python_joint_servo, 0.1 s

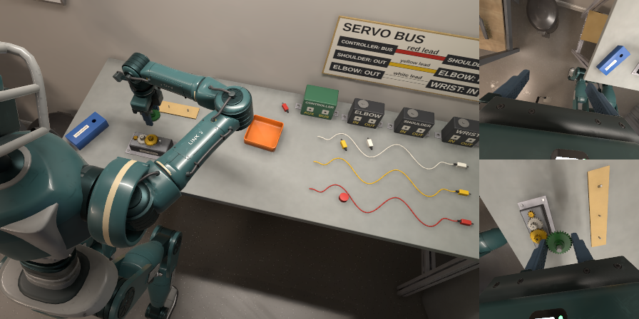R joints 94 30 -98 107 -89 83 -14, 418 -80 114, 1 1 -100, 100 1 1, 47. L joints 6 112 7 116 116 -92 27, 332 395 268, 0 0 -100, 0 -100 0, 110. Torso joints 322. Base. Camera -179 -498 1031, 48 11 -87, 24 -97 1
right.servo_j([1.641, 0.527, -1.703, 1.868, -1.547, 1.450, -0.249])
right.gripper.move(0.047)
left.servo_j([0.104, 1.953, 0.131, 2.031, 2.018, -1.605, 0.474])
left.gripper.move(0.110)
torso.move(0.322)
base.move(0.000, 0.000, 0.000)

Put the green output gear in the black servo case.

right.servo_j([1.637, 0.636, -1.717, 2.047, -1.571, 1.446, -0.178])
right.gripper.move(0.037)
left.servo_j([0.102, 1.954, 0.131, 2.030, 2.017, -1.604, 0.474])
